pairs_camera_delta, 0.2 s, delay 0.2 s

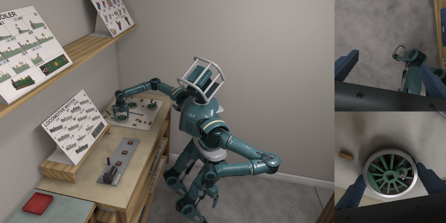R -366 50 1905, -2 84 54, 92 -20 35, 90. L 201 468 1272, -2 84 54, -72 -39 58, 110. Base. Camera 1107, 2 -84 -54

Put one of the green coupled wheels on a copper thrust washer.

R: position x=+29 y=+7 z=-85 rotation rx=-0.2 ry=+4.8 rz=+3.6 grip=-14 | L: position x=+0 y=+0 z=+0 | base forward=+0 left=+0 turn_left=+0.0
